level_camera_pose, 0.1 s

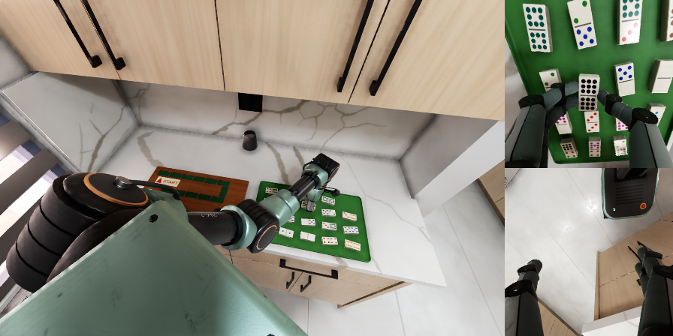R 321 665 -118, 8 100 -6, -73 10 68, 126, tips 0 -75 146, 12 74 147, -12 74 147. L 229 733 425, 0 100 0, -33 0 -94, 23, tips 0 19 146, 12 -21 147, -12 -21 147. Base. Head 40 50. Camera 783, 0 76 65, 100 0 0
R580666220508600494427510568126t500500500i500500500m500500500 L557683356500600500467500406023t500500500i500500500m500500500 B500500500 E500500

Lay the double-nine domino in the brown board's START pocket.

L551680358500600500467500405008t500492497i500507498m500507498 E499500
